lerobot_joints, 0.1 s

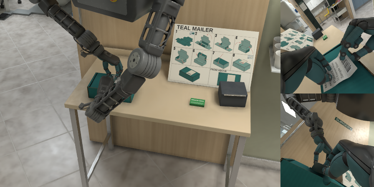R joints -37 3 -63 49 25 95 -36, -9 56 896, 84 33 -42, 43 7 90, 1, tips 15 35 123, 16 58 124, 7 45 64, -10 43 56. L joints 1 59 -93 125 145 30 -131, 56 80 883, 3 -10 -99, -37 92 -10, 9, tips 14 -35 124, 21 -59 125, 4 -60 125, -13 -60 121. Torso joints 557. Base. Camera -1040 -827 1807, 67 46 -59, 56 -83 -1
{"right_j1.pos": -36.9, "right_j2.pos": 2.7, "right_j3.pos": -62.8, "right_j4.pos": 49.0, "right_j5.pos": 25.4, "right_j6.pos": 94.8, "right_j7.pos": -35.8, "right_grip.pos": 1, "right_thumb_x.pos": 15.1, "right_thumb_y.pos": 35.0, "right_thumb_z.pos": 123.3, "right_index_x.pos": 16.0, "right_index_y.pos": 57.7, "right_index_z.pos": 124.5, "right_middle_x.pos": 6.6, "right_middle_y.pos": 44.8, "right_middle_z.pos": 63.6, "right_ring_x.pos": -10.0, "right_ring_y.pos": 42.8, "right_ring_z.pos": 56.3, "left_j1.pos": 0.6, "left_j2.pos": 58.7, "left_j3.pos": -93.0, "left_j4.pos": 124.8, "left_j5.pos": 144.5, "left_j6.pos": 29.8, "left_j7.pos": -131.5, "left_grip.pos": 10, "left_thumb_x.pos": 14.3, "left_thumb_y.pos": -35.0, "left_thumb_z.pos": 123.9, "left_index_x.pos": 21.1, "left_index_y.pos": -59.4, "left_index_z.pos": 125.4, "left_middle_x.pos": 3.9, "left_middle_y.pos": -59.5, "left_middle_z.pos": 124.8, "left_ring_x.pos": -12.6, "left_ring_y.pos": -60.4, "left_ring_z.pos": 121.4, "t1.pos": 557.3, "forward.pos": 0.0, "left.pos": 0.0, "turn_left.pos": 0.0}

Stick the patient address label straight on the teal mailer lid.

{"right_j1.pos": -37.3, "right_j2.pos": 3.5, "right_j3.pos": -62.7, "right_j4.pos": 50.6, "right_j5.pos": 25.3, "right_j6.pos": 94.2, "right_j7.pos": -36.2, "right_grip.pos": 13, "right_thumb_x.pos": 15.1, "right_thumb_y.pos": 25.9, "right_thumb_z.pos": 124.3, "right_index_x.pos": 15.0, "right_index_y.pos": 63.7, "right_index_z.pos": 125.4, "right_middle_x.pos": 6.6, "right_middle_y.pos": 43.8, "right_middle_z.pos": 69.2, "right_ring_x.pos": -10.0, "right_ring_y.pos": 40.2, "right_ring_z.pos": 63.0, "left_j1.pos": 0.1, "left_j2.pos": 58.2, "left_j3.pos": -92.5, "left_j4.pos": 123.5, "left_j5.pos": 143.3, "left_j6.pos": 29.1, "left_j7.pos": -130.5, "left_grip.pos": 12, "left_thumb_x.pos": 15.4, "left_thumb_y.pos": -33.8, "left_thumb_z.pos": 124.2, "left_index_x.pos": 21.0, "left_index_y.pos": -59.5, "left_index_z.pos": 125.5, "left_middle_x.pos": 3.9, "left_middle_y.pos": -59.6, "left_middle_z.pos": 124.7, "left_ring_x.pos": -12.4, "left_ring_y.pos": -60.2, "left_ring_z.pos": 121.4, "t1.pos": 556.7, "forward.pos": -0.1, "left.pos": 0.2, "turn_left.pos": 0.0}
